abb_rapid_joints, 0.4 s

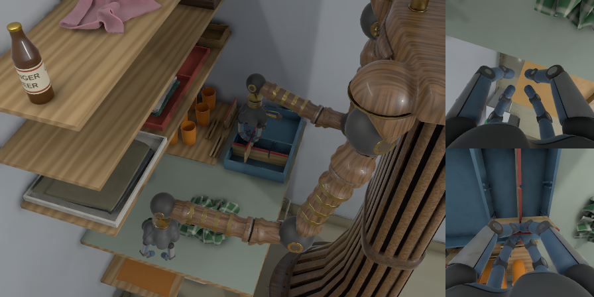R joints 5 -6 9 107 7 -102 -52, 485 -314 134, 1 11 -99, 76 64 8, 5, tips 0 -11 178, 11 0 177, -1 13 177, -13 2 178. L joints 30 13 -26 89 7 -90 54, 674 317 152, 18 -1 -98, -54 -84 -9, 37, tips 0 28 179, 28 0 179, 0 -28 179, -29 0 179. Torso joints 628. Base. Camera 206 1070 1594, 19 -65 -74, -96 -27 -2
T_ROB_R: MoveAbsJ [4.6,-5.6,9.1,106.7,7.2,-101.7,-52.4], vmax, fine, tool0;
T_ROB_R: g_MoveTo 4.9;
T_ROB_R: Set_thumb [0.0,-11.1,178.0];
T_ROB_R: Set_index [11.4,-0.4,177.4];
T_ROB_R: Set_middle [-1.3,13.4,177.3];
T_ROB_R: Set_ring [-12.9,2.3,178.1];
T_ROB_L: MoveAbsJ [29.8,13.0,-26.3,88.7,6.8,-90.1,53.7], vmax, fine, tool0;
T_ROB_L: g_MoveTo 37.2;
T_ROB_L: Set_thumb [0.0,28.3,178.5];
T_ROB_L: Set_index [28.5,0.0,178.8];
T_ROB_L: Set_middle [0.0,-28.5,178.7];
T_ROB_L: Set_ring [-28.5,0.0,178.7];
Set_torso [628.3];
Set_base [0.0,0.0,0.0];

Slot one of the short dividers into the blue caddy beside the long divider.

T_ROB_R: MoveAbsJ [3.6,-6.5,8.1,105.9,5.1,-99.0,-51.0], vmax, fine, tool0;
T_ROB_R: g_MoveTo 0.0;
T_ROB_R: Set_thumb [-4.0,9.4,164.7];
T_ROB_R: Set_index [-15.6,14.0,156.5];
T_ROB_R: Set_middle [13.6,-13.6,157.3];
T_ROB_R: Set_ring [17.7,-15.0,155.4];
T_ROB_L: g_MoveTo 37.6;
T_ROB_L: Set_thumb [0.0,28.4,178.5];
T_ROB_L: Set_index [28.9,0.0,179.2];
T_ROB_L: Set_middle [0.0,-29.0,179.2];
T_ROB_L: Set_ring [-29.0,0.0,179.2];
Set_base [0.2,0.1,0.0];
